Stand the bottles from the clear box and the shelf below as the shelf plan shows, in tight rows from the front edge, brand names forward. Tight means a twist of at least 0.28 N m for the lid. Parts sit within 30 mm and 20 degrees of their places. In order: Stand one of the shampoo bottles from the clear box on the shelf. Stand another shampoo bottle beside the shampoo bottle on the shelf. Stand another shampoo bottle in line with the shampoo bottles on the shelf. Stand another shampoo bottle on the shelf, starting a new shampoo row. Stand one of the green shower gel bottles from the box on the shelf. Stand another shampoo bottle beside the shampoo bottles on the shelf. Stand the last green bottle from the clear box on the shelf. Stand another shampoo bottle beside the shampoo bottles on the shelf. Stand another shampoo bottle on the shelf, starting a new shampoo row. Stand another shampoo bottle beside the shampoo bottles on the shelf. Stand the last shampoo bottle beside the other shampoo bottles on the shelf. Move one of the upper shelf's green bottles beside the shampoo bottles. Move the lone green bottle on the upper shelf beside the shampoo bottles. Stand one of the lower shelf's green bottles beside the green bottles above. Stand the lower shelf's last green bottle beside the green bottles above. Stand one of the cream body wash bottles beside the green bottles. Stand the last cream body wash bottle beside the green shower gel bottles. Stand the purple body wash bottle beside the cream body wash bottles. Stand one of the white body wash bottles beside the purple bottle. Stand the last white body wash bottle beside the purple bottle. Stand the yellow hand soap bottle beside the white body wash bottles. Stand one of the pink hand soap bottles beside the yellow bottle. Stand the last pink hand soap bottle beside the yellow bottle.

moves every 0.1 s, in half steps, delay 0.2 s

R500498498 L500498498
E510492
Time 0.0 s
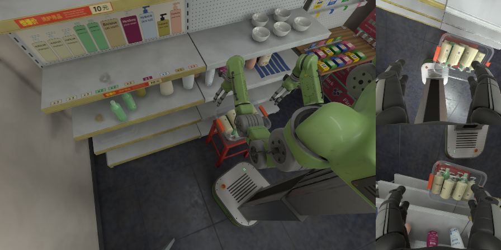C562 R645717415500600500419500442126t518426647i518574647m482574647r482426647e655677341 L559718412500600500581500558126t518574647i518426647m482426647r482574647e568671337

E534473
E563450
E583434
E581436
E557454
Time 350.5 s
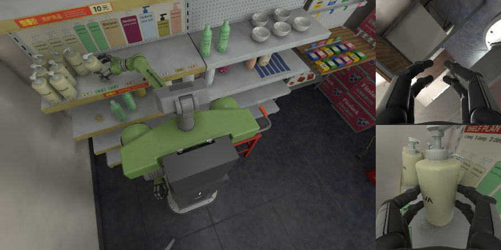C562 R376682434403521511507481598065t518461646i518542646m482541646r482462646e490712391 L454855285520519404565571527020t518518646i518482647m482482647r482518647e453774315

R479500492479506508500
R497496497493504504500
hold
hold
hold
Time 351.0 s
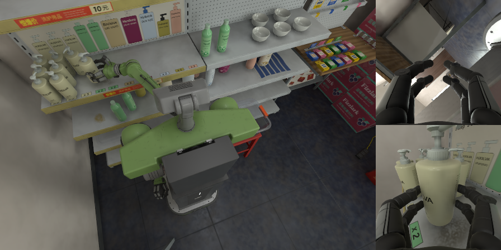C562 R369684433403518513513501599065t518461646i518542646m482541646r482462646e488712390 L454855285520519404565571527020t518518646i518482647m482482647r482518647e453774315

hold
R504494499
R509494498
hold
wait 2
R488498498
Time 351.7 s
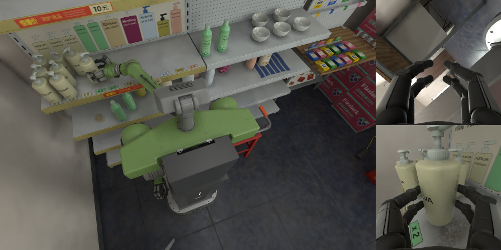C562 R370684433403518513514500599065t518461646i518542646m482541646r482462646e488712390 L454855285520519404565571527020t518518646i518482647m482482647r482518647e453774315

R473504500501498502500
R458510502
R451512504
R448510505499498502500
R450510506
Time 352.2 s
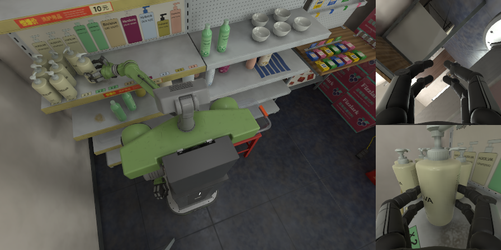C562 R363686433402518512512500599065t518461646i518542646m482541646r482462646e483709391 L454855285520519404565571527020t518518646i518482647m482482647r482518647e453774315

R457508504
R464506502
R473504500
R481502501
R492504500
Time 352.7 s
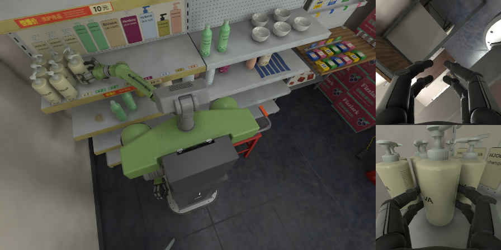C562 R350690435402517511511500599065t518461646i518542646m482541646r482462646e476702392 L454855285520519404566571527020t518518646i518482647m482482647r482518647e453774315

R501504498
hold
hold
R504496499
hold
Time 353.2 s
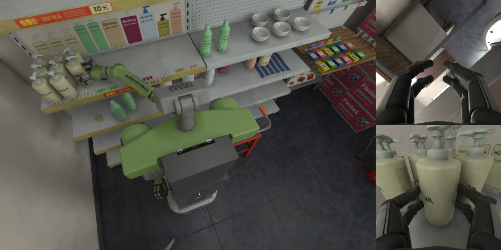C562 R348691435402517511512500599065t518461646i518542646m482541646r482462646e475702393 L454855285520519404565571527020t518518646i518482647m482482647r482518647e453774315

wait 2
R504498499t500513498i500481498m500481498r500519497
Rt500501500i500500501m500499500r500501500
Rt500499500i500501500m500501500r500499500
Rt500499500i500501500m500501500r500499500
R502498499t500498500i500501500m500501500r500499500
Rt500498500i500502500m500502500r500498500
Rt500495500i500504500m500504500r500494500
Rt500496500i500503500m500503500
Rt500498500i500500499m500501500
Ri500498500m500499500r500499500
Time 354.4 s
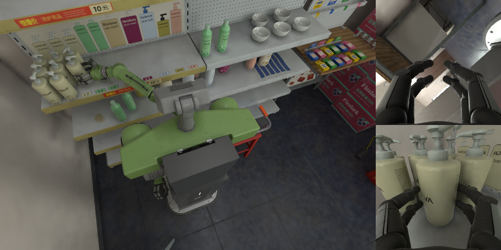C562 R348691435402517511512500599077t518455646i518548647m482546647r482455646e475702393 L454855285520519404565571527020t518518646i518482647m482482647r482518647e453774315

R513498498
R529496494
R546496493
R559494492
R574492491
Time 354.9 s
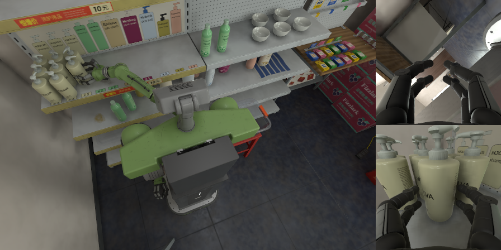C562 R353691434402517512512500599075t518455646i518546647m482546647r482454646e478706392 L454855285520519404565571527020t518518646i518482647m482482647r482518647e453774315

R587490488500498500500
R603490491
R614490494
R622490497500496500500
R628490496
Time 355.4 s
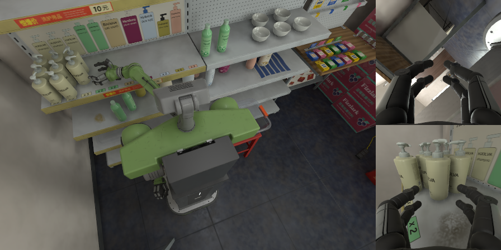C562 R376689433402517511512500599075t518455646i518546647m482546647r482454646e493718389 L454855285520519404565571527020t518518646i518482647m482482647r482518647e453774315

R632490498501496498500
R633490496501496498500
R633490496501494498500
R632490498
R634490500498496499500
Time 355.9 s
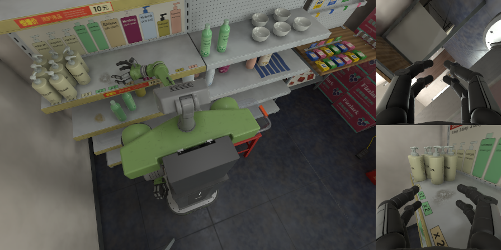C562 R410687432402517509509499600075t518455646i518546647m482546647r482454646e513727386 L454855285520519404565571527020t518518646i518482647m482482647r482518647e453774315

R634490500498494499500
R634488500
R631490501500496500500
R631490501500496500500
R632490499501494498500
